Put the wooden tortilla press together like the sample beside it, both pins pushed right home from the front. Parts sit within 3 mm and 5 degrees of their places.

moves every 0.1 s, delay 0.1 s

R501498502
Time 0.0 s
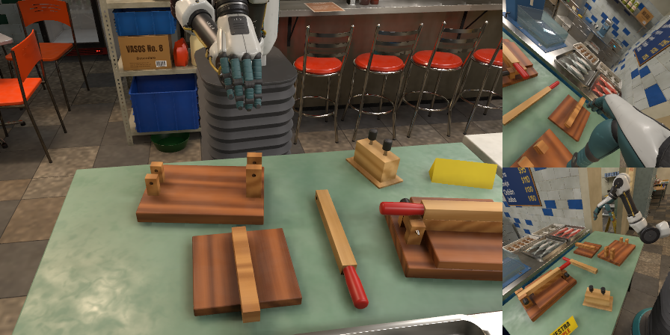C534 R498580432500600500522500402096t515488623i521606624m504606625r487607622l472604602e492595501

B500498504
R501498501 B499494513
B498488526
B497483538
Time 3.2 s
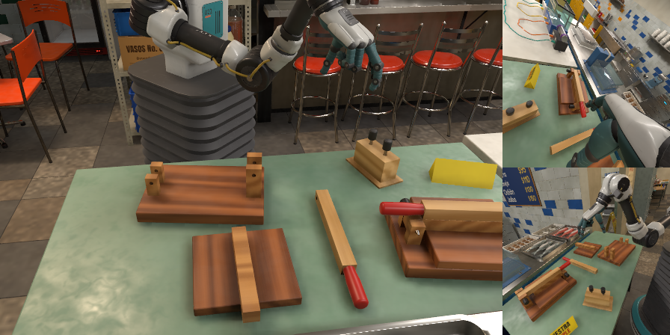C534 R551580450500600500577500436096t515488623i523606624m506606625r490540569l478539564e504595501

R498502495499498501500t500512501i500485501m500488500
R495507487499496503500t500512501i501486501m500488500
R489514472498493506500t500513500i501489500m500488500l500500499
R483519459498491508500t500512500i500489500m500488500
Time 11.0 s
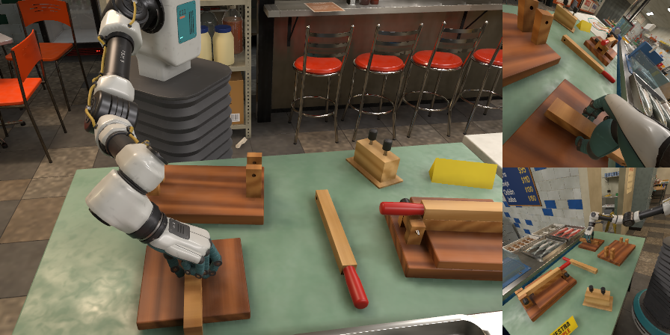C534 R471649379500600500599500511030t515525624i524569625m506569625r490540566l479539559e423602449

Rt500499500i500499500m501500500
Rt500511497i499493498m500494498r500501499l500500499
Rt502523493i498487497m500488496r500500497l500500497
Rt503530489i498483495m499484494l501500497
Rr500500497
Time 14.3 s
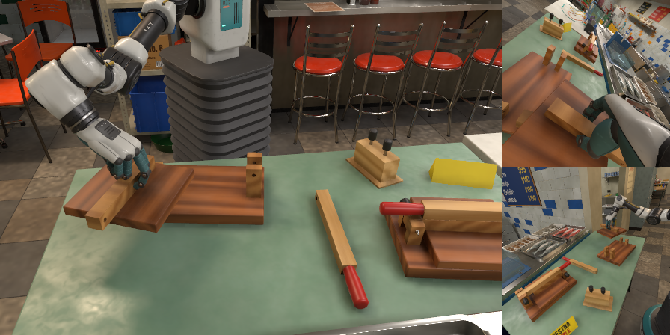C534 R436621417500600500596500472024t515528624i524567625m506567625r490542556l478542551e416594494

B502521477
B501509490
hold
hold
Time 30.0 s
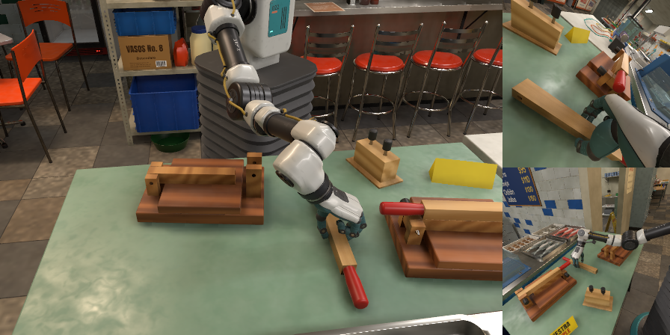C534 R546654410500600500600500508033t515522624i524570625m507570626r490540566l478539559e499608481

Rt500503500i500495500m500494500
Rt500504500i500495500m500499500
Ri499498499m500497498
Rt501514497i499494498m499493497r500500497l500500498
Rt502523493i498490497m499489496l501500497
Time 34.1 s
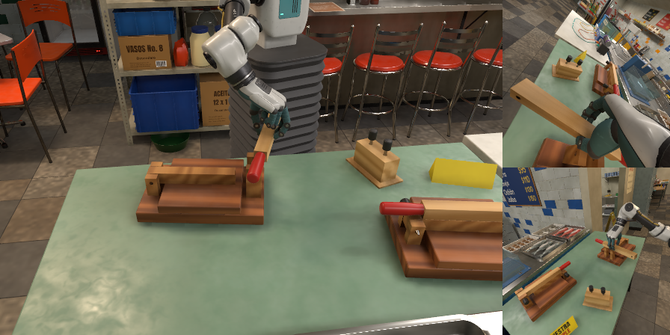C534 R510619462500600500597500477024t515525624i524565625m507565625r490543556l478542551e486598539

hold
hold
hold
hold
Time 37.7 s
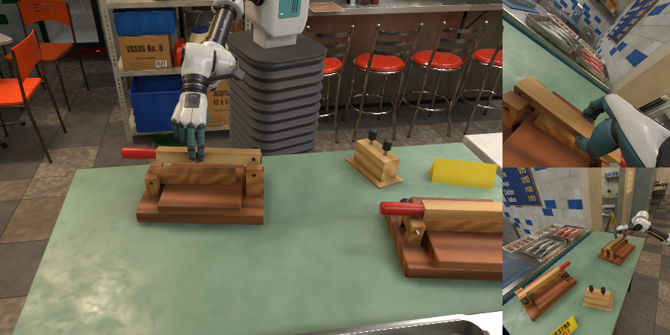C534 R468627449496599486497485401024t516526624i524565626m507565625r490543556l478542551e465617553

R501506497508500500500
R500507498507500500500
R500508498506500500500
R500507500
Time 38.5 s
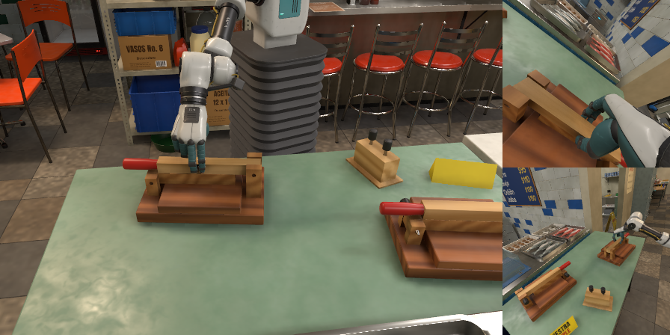C534 R469634448497600499497499400024t516526624i524565626m507565625r490543556l478542551e472612548

hold
R500499501t500520494i498490497m499491497
Rt500507498i499497499m500497499
Rt500499500i500501500m500501500
Rt501497500i501503500m500503500
Rt500496500i500505500m500505500
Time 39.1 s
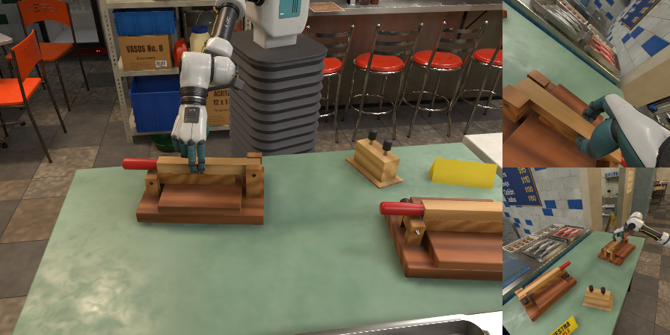C534 R468634448497600499497499400028t515523624i524566626m507566626r490543556l478542551e472612548

Rt500492500i500511500m500510500r500498504l501498502
Rt499495500i499508500m500508500r500499504l500499503
Rt500498500i500504500r500498507l500498506
Rt500501500m500501500
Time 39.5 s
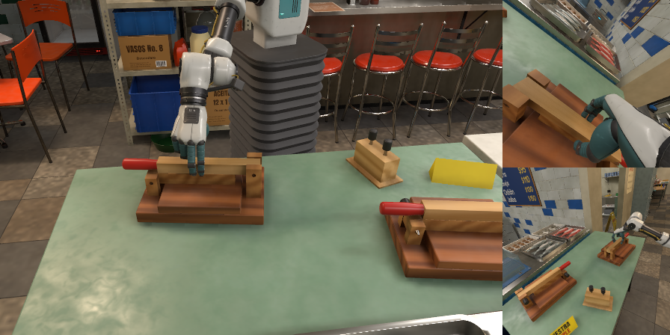C534 R468634448497600499497499400044t515517624i524576626m507575626r490541560l478540554e472612548

Rr500500503l500500503
Rr500500502l501500502
R501494501r500500502
R501489502
R504481503r500500501l500500501
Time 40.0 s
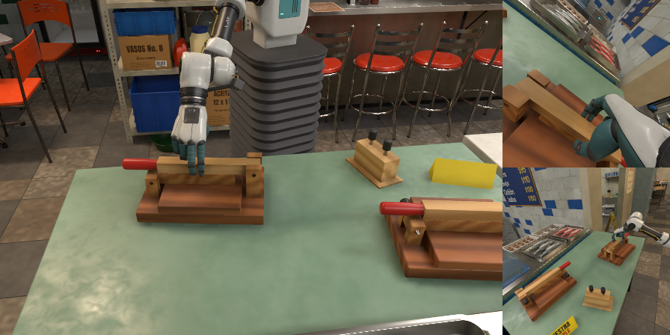C534 R468634448497600499497499400043t515518624i524576626m507576626r490540565l479539558e472612548

R507475504
R512471504
R516472505
R515478505
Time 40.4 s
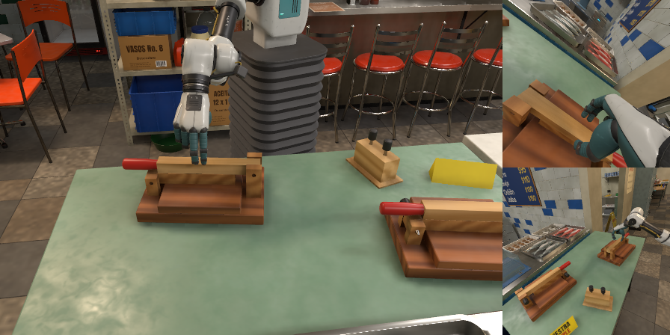C534 R471625448497600499497499400043t515518624i524576626m507576626r490540566l478539559e474610546

R511485505
R506492503
R503496502
hold
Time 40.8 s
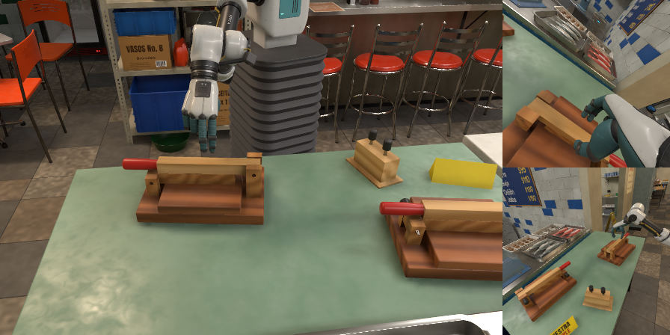C534 R476619450497600499497499400043t515518624i524576626m507576626r490540566l478539559e477608545

hold
Rt499499500i499501500m500499499
Rt500493501i498509501m499490495
Rt499482501i495520501m498477480
Rt500475499i493524499m499471462
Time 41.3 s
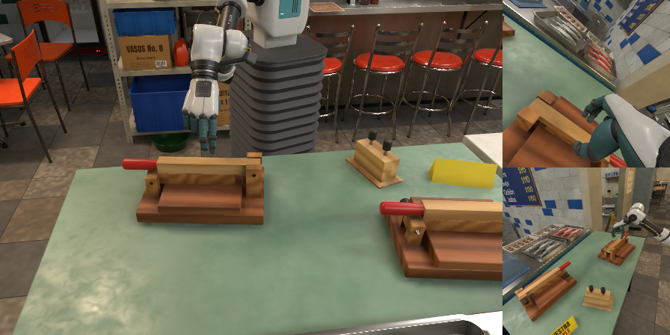C534 R476619450497600499497499400047t515514625i523582627m506569622r490540566l478539559e477608545

Rt500478498i494519497m501480457
Ri496510497m501492475
Rm501499489
Rm500500496
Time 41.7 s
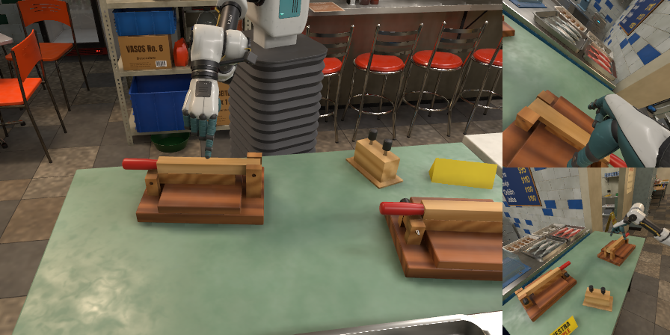C534 R476619450497600499497499400070t515489623i516605624m506543578r490540566l478539559e477608545

hold
R504498503499498501500t500516501i500489501m500500499
R511498505497494501500
R523499510495487502500t500513500i500486500
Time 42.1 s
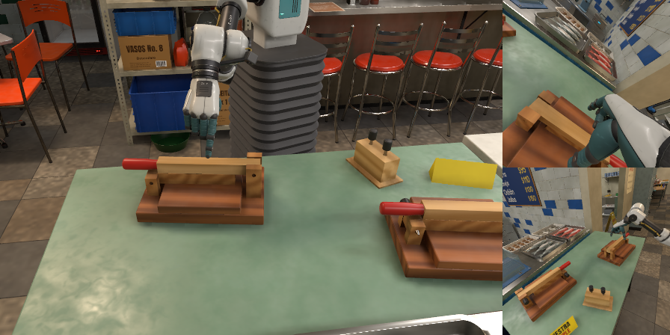C534 R477619450496600498499498400058t515497625i515598625m506543574r490540566l478539559e477609545

R535499515492480504500t500511500i500487500
R546499520490474506500t500514500i500486500
R554500522488470506500t500514500i500486500
R559500524487467507500t500511500i500487500
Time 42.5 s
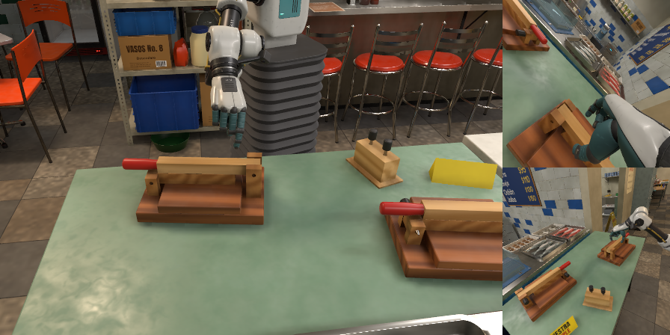C534 R492619455492599485529488405033t515514624i515581625m506543574r490540566l478539559e478616550

R559500524487466507500t501500500i500498500
R560501525487465507500t501508499i501491499m500500498r500500499l500500499
R558501524487466506500t500502500i500497500m500501500r500500501l501500500
R559501524487465506500t500503500m500500501r500500501
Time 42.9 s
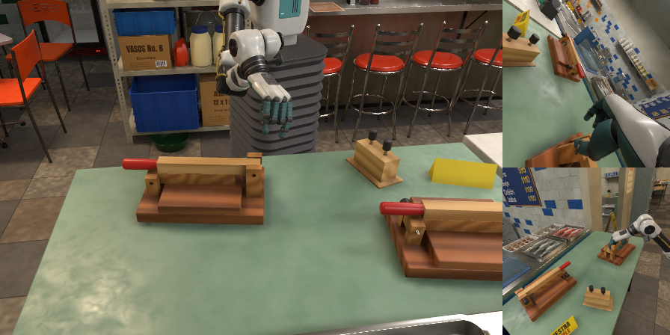C534 R516620463495593463571478433020t516522624i516570625m506543573r490540565l478539559e486626557

R558501523487465507500t500507499i500493499m500500499r500500499l501500500
R558500523487466507500t499500500i500501500m500500501r499500500
R558500523487466507500t500507499i500494499m500500499r500500499l500500499
R557500523487466507500t499497501i499504501m500500501r500500501l500500501
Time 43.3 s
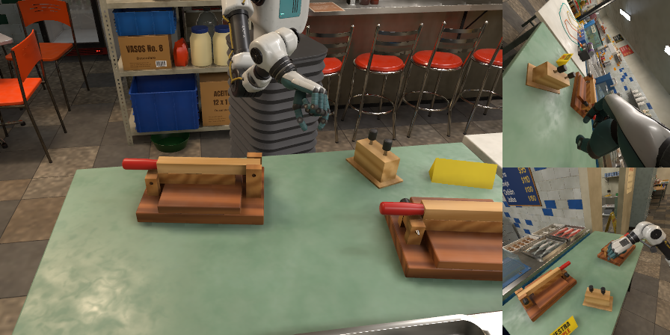C534 R541620471507584447595478479015t515526624i516568625m506543574r490540566l479539559e497629561

R557501523487465507500l500500501
R556501522487466507500t500496501
R554501521487467506500t500498500i500501500
R549503519489470506500
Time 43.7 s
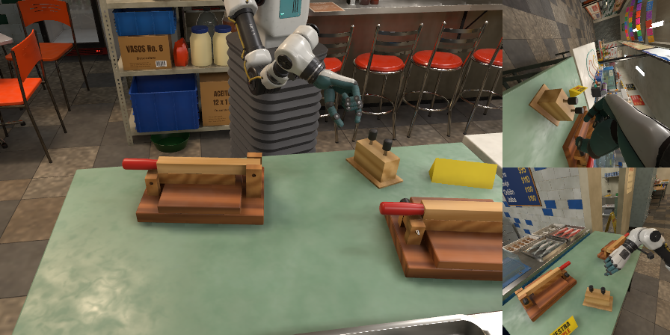C534 R565621479527576440595489529018t515524625i515570625m506543574r490540566l479539560e511627563

R539504515491476505500
R526505510494484503500
R513505506497492501500
R505503503499497500500
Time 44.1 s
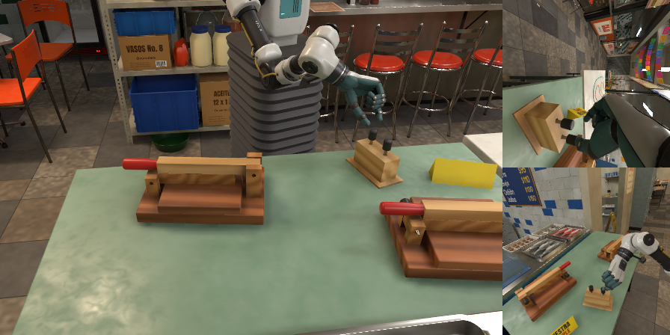C534 R580623484540571442582500557019t515523625i515570625m506543574r490540566l479539560e521622563

R501501502499499500500
hold
hold
hold
R501502501
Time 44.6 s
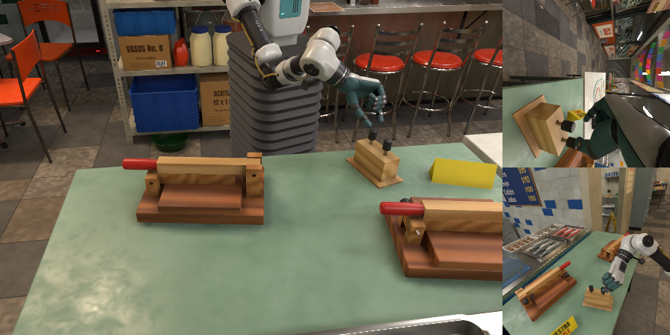C534 R581624485541571442581501558019t515523625i515570625m506543574r490540566l479539560e522622563

R501507500
R501513500
R500516500500501500500
R500515501
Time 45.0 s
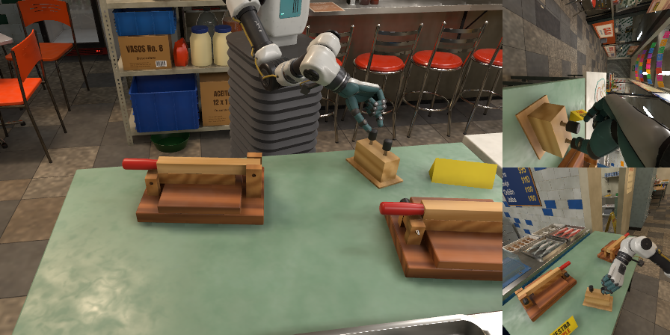C534 R581628484541571442581500558019t515523625i515570625m506543574r490540566l479539560e522623564

R500511501
hold
hold
R501498502
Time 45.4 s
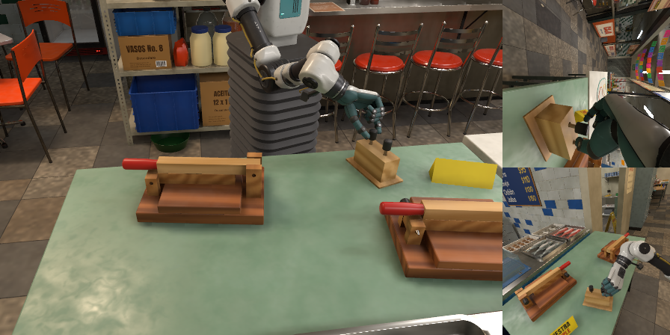C534 R581633484540571442582500557019t515523625i515570625m506543574r490540566l479539560e521625565

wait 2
Rt500506500i500495500
hold
Rt500506500i500495500
Rt500505500i500495500
Rt500504500i500495500
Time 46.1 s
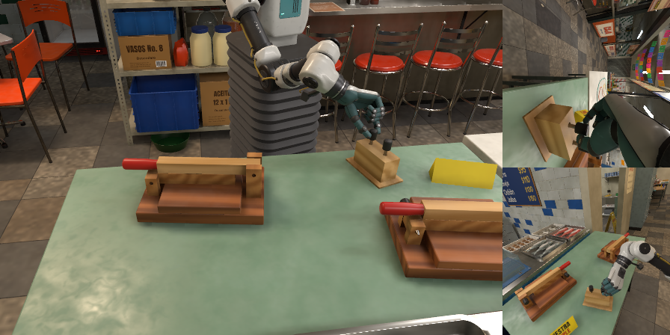C534 R581633484540571442582500557011t515529625i515566625m506543574r490540566l479539560e521625566

Rt500501500i500499500
Rt501515495i502485495m500500498r500500498l500500499
Rt503529487i505472487m500500497r500500497l500500497
Rt505538480i507463480m500500497r500500497
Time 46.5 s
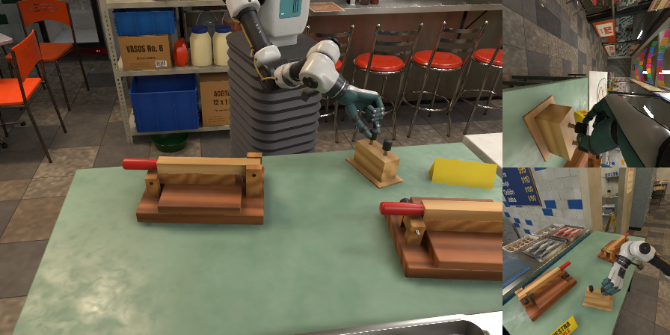C534 R581633484540571442582500557007t515531625i515563626m506543574r490540566l479539560e521625566

Rt505537481m500500497r500500497l501500497
R500495501m500500497r500500497
R500490501i507463480m500500497r500500497l501501498
R500480501500500500500m500500497r500500497l500500498
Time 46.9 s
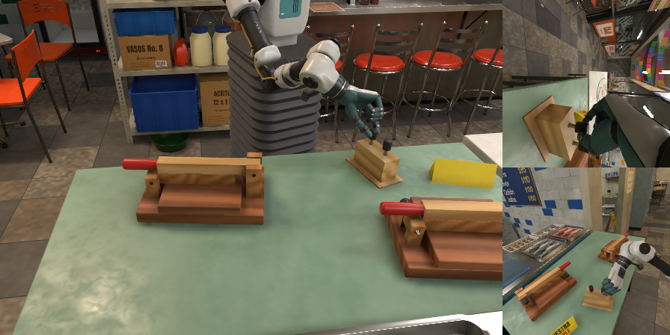C534 R581632484540571442582500557005t515533624i516563625m506544570r490540562l479539556e521625565

R500470501
R499462501501501500500m500500497r500501497l500500498
R498459501503503501500
R494464501507508501500m500500497l500501498
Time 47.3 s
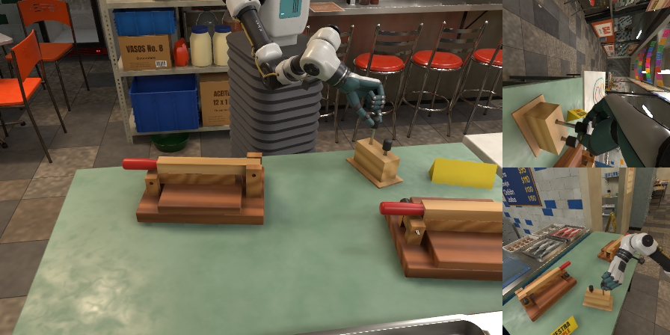C534 R581622484540571442582500557005t515533624i515562625m506544567r490540559l479540554e522621562

R489473501512514502500m500501498r499501498
R483483501517521503500
R479492501521526503500
R477498501522530502500m500501499r500502499l500501499
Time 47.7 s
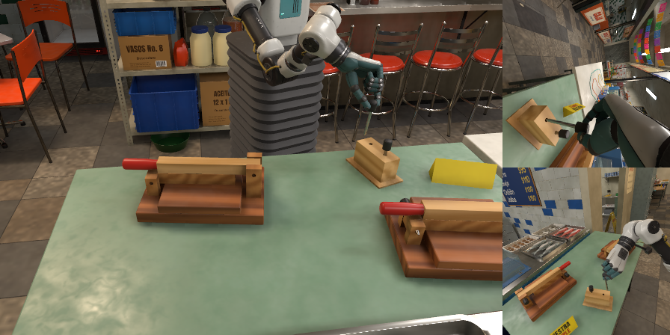C534 R576611484528581448591494540006t515533624i515562625m507545564r490542556l478541552e524616559

R477501501522532501500
R478502503522533501500
R478502503521534500500
R479502503519535499500
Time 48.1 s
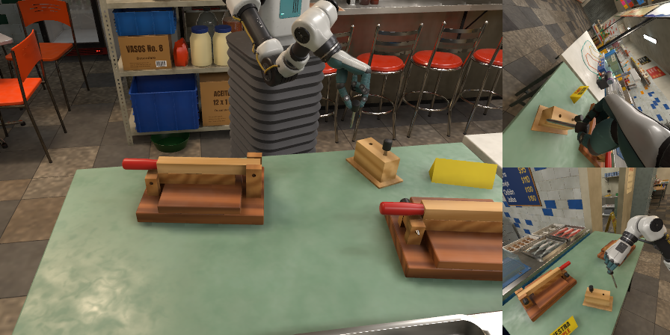C534 R565612485508594468599489495006t515533624i515562625m507546563r490543555l478542551e523617559

R479503503518536498500
R479503503517536497500
R479504503516536496500
R480504502514536496500
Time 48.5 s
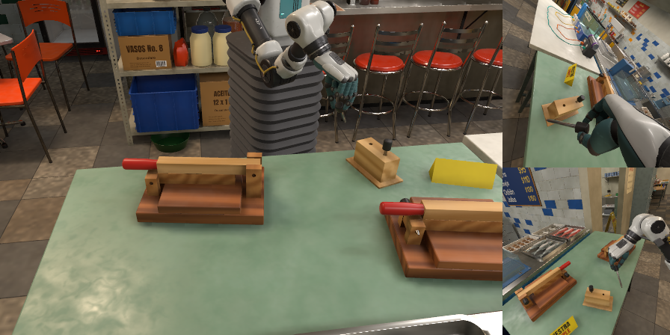C534 R556614487502600492583494445006t515533624i515562625m507546563r490543555l478542551e522619560

R480505501513537495500
R480506501512537494500
R479505501510538494500
R479505500508538494500
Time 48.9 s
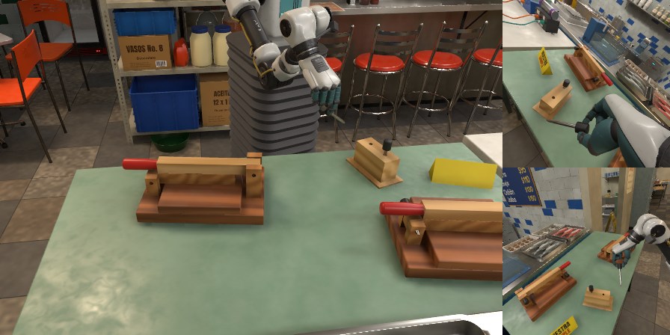C534 R548617488511599509545503411006t515533624i515562625m507546563r490543555l478542551e520622562

R478506500507539493500
R478507500505539492500
R477507500503539492500
R476507499501538491500
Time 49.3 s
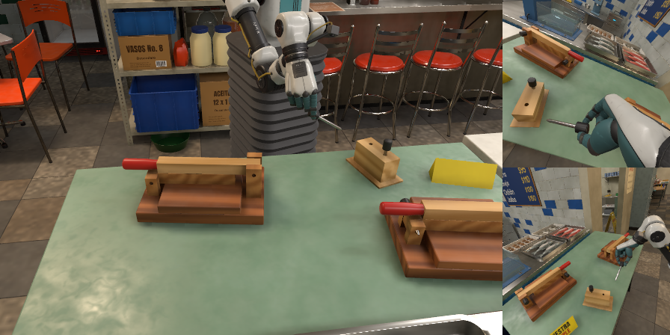C534 R539620487526596508492511401006t515533624i515562625m507546563r490543555l478542551e518626565

R475507499500538491500
R474508500498538491500
R474508501496538490500
R473509502495538490500
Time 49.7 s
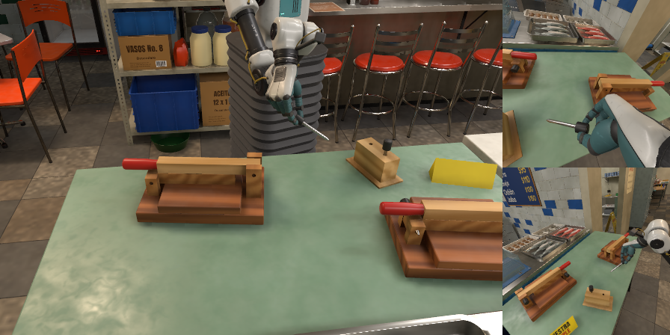C534 R529624486539592490444515419006t515533624i515562625m507546563r490543555l478542551e515631569

R471510502493537490500
R470510503491537490500
R470510505489537490500
R471510505488535491500
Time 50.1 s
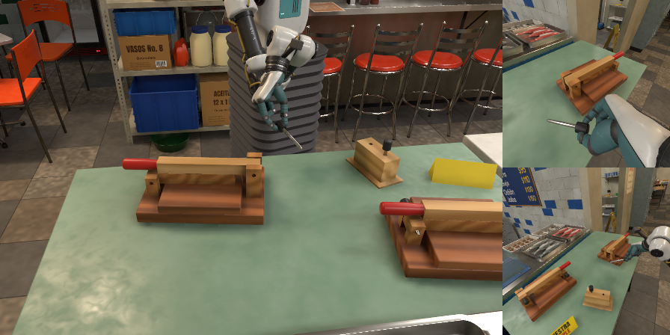C534 R517628486538583460412520457006t515533624i515562625m507546563r490543555l478542551e511636575

R473512505488532491500
R478511502489526493500
R484509499492518495500
R491506496495511497500
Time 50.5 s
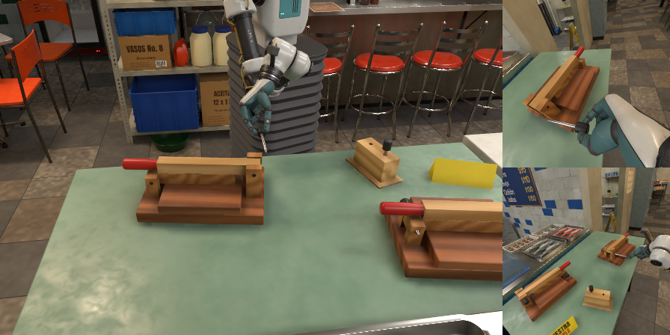C534 R505633486524570433404527495006t515533624i515562625m507546563r490543555l478542551e508641582

R496503496
R500500497
hold
hold
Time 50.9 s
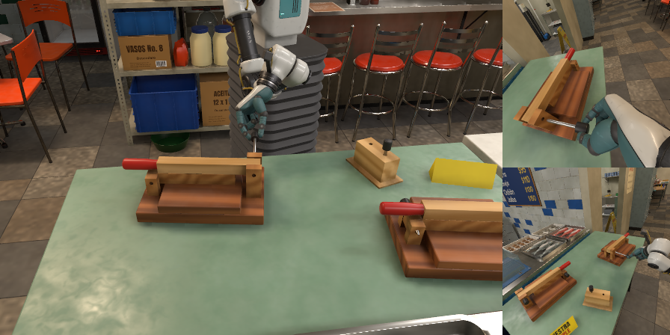C534 R502635484519567428405530503006t515533624i515562625m507546563r490543555l478542551e506641582

hold
R501498500
R501498499
R501498497
R501498497
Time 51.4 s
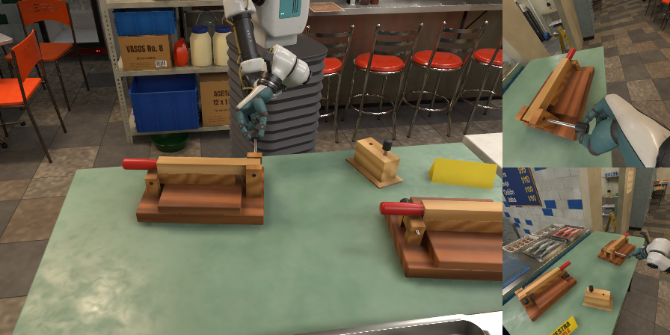C534 R503635483519567428405530503006t515533624i515562625m507546563r490543555l478542551e506641582

R500498496500501500500
R500498496
R500498496
R501498496
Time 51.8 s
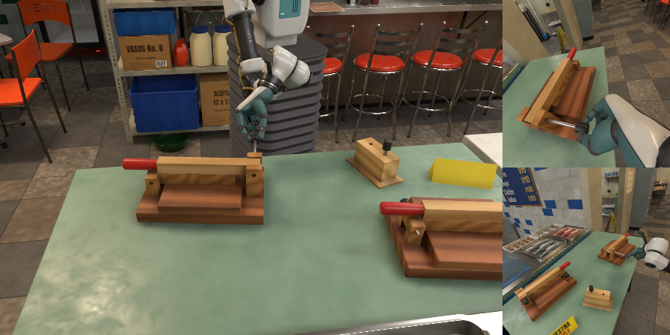C534 R503635481518567428405530504006t515533624i515562625m507546563r490543555l478542551e506640580

R501498496
R500498497
R500498498
hold
